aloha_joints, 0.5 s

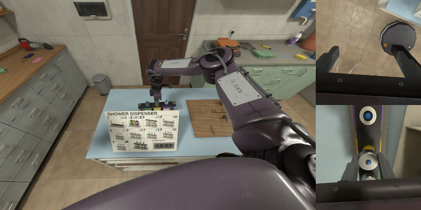R joints 94 17 -122 62 -64 17 -124, 598 -160 166, 0 0 -100, -99 14 0, 35. L joints 17 137 -17 112 -76 43 103, 326 485 457, 0 0 -100, 0 -100 0, 110. Torso joints 909. Base. Head -17 52. Camera 127 -20 753, 59 -19 -79, -30 -95 0
[0.294, 2.388, -0.297, 1.950, -1.321, 0.748, 1.798, 1.00, 1.647, 0.302, -2.130, 1.083, -1.113, 0.305, -2.164, 0.31, 0.909, 0.000, 0.000, 0.000, -0.304, 0.906]

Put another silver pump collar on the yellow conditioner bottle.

[0.292, 2.388, -0.295, 1.950, -1.321, 0.748, 1.799, 1.00, 1.633, 0.317, -2.106, 1.088, -1.125, 0.283, -2.077, 0.00, 0.908, 0.000, 0.000, 0.000, -0.301, 0.906]
